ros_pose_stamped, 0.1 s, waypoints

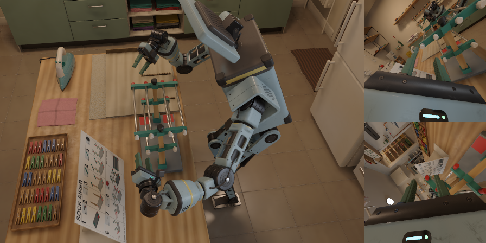R 527 -99 288, 56 75 -34, -50 -2 -86, 45. L 527 425 269, 11 -99 -6, -65 -2 -76, 45. Base. Camera 477 1202 1384, -9 -65 -76, -99 11 2
right_pose: {position: {x: 0.5270, y: -0.0993, z: 0.2879}, orientation: {x: -0.710, y: 0.408, z: -0.067, w: 0.570}}
right_gripper: {position: 0.0451}
left_pose: {position: {x: 0.5265, y: 0.4254, z: 0.2689}, orientation: {x: 0.286, y: -0.670, z: 0.655, w: 0.200}}
left_gripper: {position: 0.0448}
base: {forward: 0.0000, left: 0.0000, turn_left: 0.000}

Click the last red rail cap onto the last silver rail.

right_pose: {position: {x: 0.5273, y: -0.1097, z: 0.2879}, orientation: {x: -0.712, y: 0.405, z: -0.072, w: 0.569}}
left_pose: {position: {x: 0.5262, y: 0.4261, z: 0.2688}, orientation: {x: 0.287, y: -0.675, z: 0.651, w: 0.196}}
base: {forward: 0.0000, left: 0.0005, turn_left: 0.001}
